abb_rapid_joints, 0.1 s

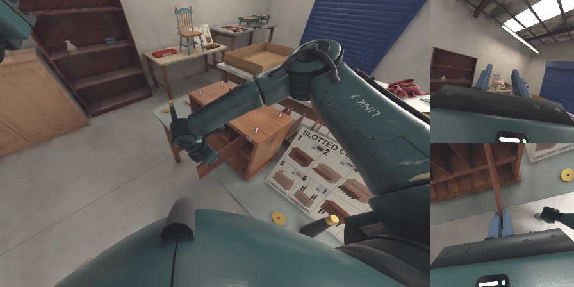R joints 99 7 -119 98 82 -85 153, 436 -68 209, 22 -40 -89, -88 -48 0, 5. L joints 72 68 -53 129 -11 -50 86, 521 260 667, 89 -9 46, -10 -100 0, 42. Torso joints 381. Base. Head -11 47. Camera 107 -15 648, 67 -13 -73, -18 -98 0
T_ROB_R: MoveAbsJ [99.3,6.5,-119.2,97.8,82.4,-85.2,153.0], vmax, fine, tool0;
T_ROB_R: g_MoveTo 5.1;
T_ROB_L: MoveAbsJ [71.8,68.1,-52.6,128.6,-11.3,-49.7,85.7], vmax, fine, tool0;
T_ROB_L: g_MoveTo 41.9;
Set_torso [381.1];
Set_base [0.0,0.0,0.0];
Set_head [-10.6,47.2];

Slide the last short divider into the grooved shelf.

T_ROB_R: MoveAbsJ [99.5,7.6,-119.0,98.1,82.5,-84.9,152.2], vmax, fine, tool0;
T_ROB_R: g_MoveTo 0.0;
Set_base [0.2,-0.1,0.0];
